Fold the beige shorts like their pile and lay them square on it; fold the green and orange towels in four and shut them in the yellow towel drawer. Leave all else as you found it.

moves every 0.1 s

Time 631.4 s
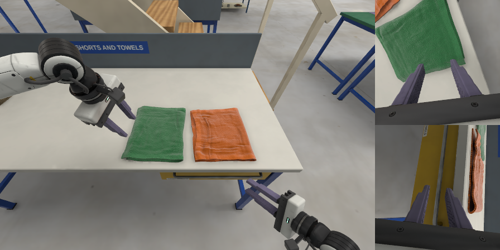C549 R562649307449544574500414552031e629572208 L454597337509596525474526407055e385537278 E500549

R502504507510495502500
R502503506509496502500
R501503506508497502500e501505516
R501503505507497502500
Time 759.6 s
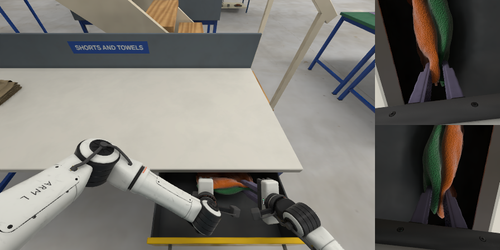C549 R563663312480578560499439579023e602596202 L523663312511579560501560420021e453575294 E500549

R501483503508500499500e483501483 L500483502508500500500e512488505
R500486503507500500500e487500487 L500486501506500501500e511490504
R499488502506500500500e491499490 L500489500505500501500e510492503
R500493502e494499494 L500493501504500500500
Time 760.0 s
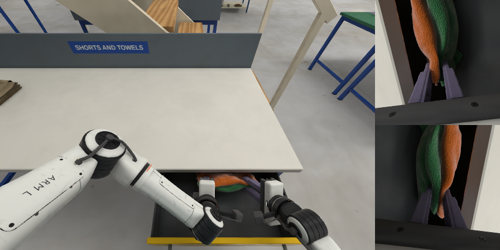C549 R563657313481572566499432574023e597596196 L523657313511574567500567426021e457571296 E500549

hold
hold
R500499500
hold
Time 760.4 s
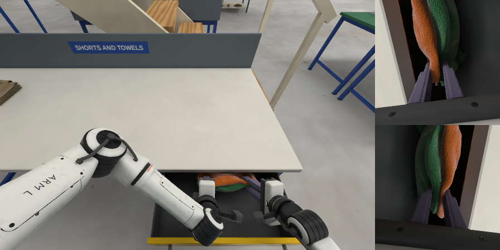C549 R563656313481572567499432573023e596596196 L524657313511573567500568427021e457570296 E500549

hold
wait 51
R500499498501499501500 L500496498501499501500
R500499496501498503500e505496496 L500492496500497503500
R500499495501497503500e507494495 L501489494500496504500
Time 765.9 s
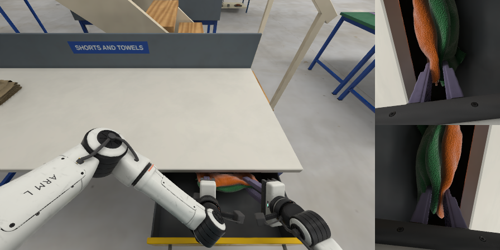C549 R563656312478572566500432573023e597595196 L524655312509574567500567426021e458570296 E500549

R500499494501496504500e511492496 L501487493500496504500
R500499493501496504500 L501487493501496504500
R501499494502497503500 L502487494501496504500
R501499495502497503500 L502489495500497504500
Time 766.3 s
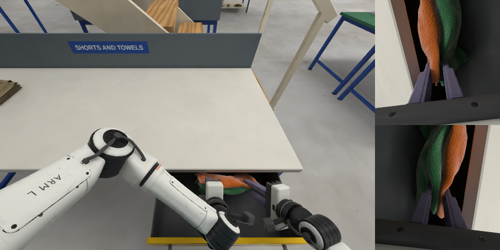C549 R563656309471570565500432573023e603592195 L524650309500574567500567426021e463569295 E500549

R500499495501497502500 L501491496500498503500
L500495498
hold
R500500500501500500500
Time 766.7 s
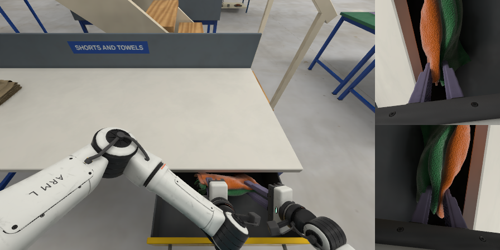C549 R563656308468569565499432573023e606589195 L525647308497575566500566425021e465569295 E500549

hold
hold
hold
hold
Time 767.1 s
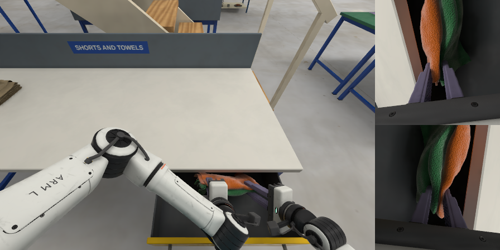C549 R563656308468569565499432573023e606589195 L525647308497575566500566425021e465569295 E500549

hold
hold
hold
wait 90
R492501501 L493501501
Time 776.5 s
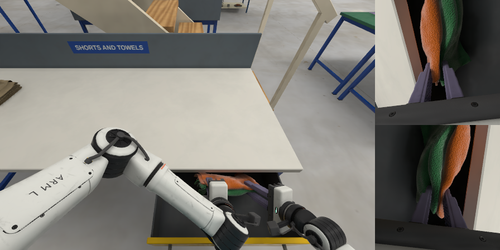C549 R563656308468569565499432573023e606589195 L525647308497575566500566425021e465569295 E500549

R485502502 L485503502
R482503503 L482505503
R483504503 L483505502501500499500
R486504503501501499500 L485505502
